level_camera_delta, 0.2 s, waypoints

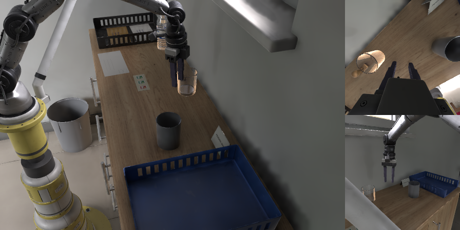R 16 579 907, 4 100 3, -49 5 -87, 34. Camera 715, 0 63 78, 100 0 0

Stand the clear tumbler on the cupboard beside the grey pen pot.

R519506583502500498503
